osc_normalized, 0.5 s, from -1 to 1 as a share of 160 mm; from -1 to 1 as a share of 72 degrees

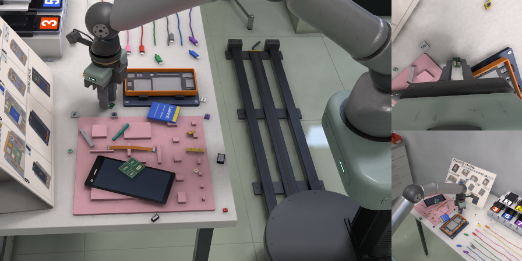R 682 -60 12, 0 0 -100, -51 -86 0, 23. Camera 645 898 918, -13 -68 -72, -99 10 8

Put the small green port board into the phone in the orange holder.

[-0.001, 0.001, 0.033, 0.000, 0.000, 0.225, 0.36]
